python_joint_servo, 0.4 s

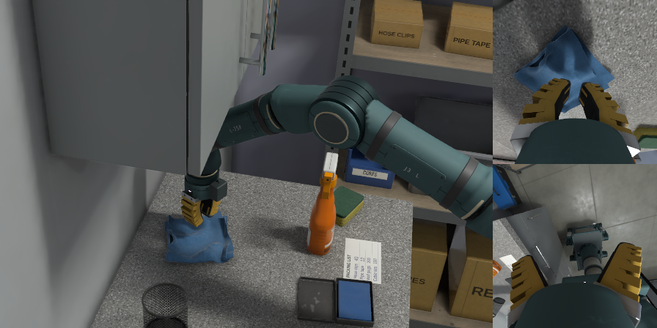R joints -43 37 -9 104 -14 52 44, 459 75 248, 0 0 -100, 0 -100 0, 87. L joints 76 46 3 62 -8 53 -3, 221 797 59, 1 0 -100, 93 -38 0, 16. Torso joints 184. Camera -905 384 1058, 78 22 -59, 31 -95 5
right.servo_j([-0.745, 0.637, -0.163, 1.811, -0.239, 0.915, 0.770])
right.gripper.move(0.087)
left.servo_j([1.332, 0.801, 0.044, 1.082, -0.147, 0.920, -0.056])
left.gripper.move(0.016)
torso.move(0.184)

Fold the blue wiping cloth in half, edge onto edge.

left.servo_j([1.356, 0.872, 0.040, 1.062, -0.141, 0.869, -0.081])
left.gripper.move(0.014)
